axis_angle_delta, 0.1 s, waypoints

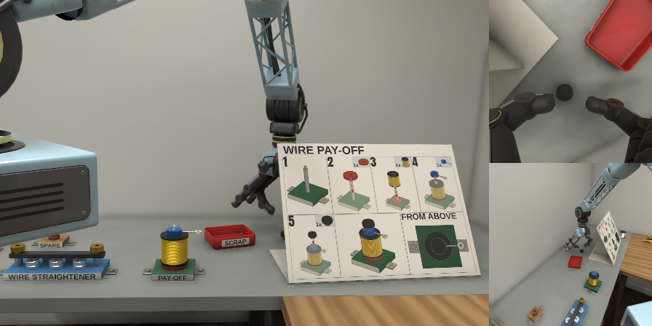R 818 144 67, 0 1 -100, -8 100 1, 41, tips 0 -33 157, 30 125 157, 0 31 160, -30 125 157. Base. Camera -61 -549 389, 72 67 -17, 69 -73 3

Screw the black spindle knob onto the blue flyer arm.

position: 1.9 -1.1 -0.7; rotation: -0.10 -0.02 -0.99 5.0; gripper: 4.2; thumb: 0.0 0.0 0.0; index: 0.0 0.0 0.0; middle: 0.0 0.0 0.0; ring: 0.0 0.0 0.0
base: 0.0 0.0 0.0
